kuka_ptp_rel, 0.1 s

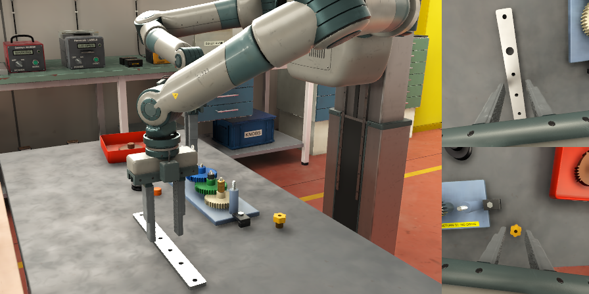R joints 79 43 -104 134 -112 80 -74, 410 -178 854, 0 0 -100, -20 -98 0, 43. L joints 94 34 -124 86 96 -59 -40, 663 257 835, 0 0 -100, -100 -1 0, 47. Torso joints 741. Base. Camera 959 1064 1286, -44 -84 -30, -89 46 0

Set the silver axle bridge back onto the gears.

L: PTP_REL {A1 -0.60, A2 -0.17, A3 0.05, A4 -0.43, A5 -0.27, A6 0.31, A7 -0.05}
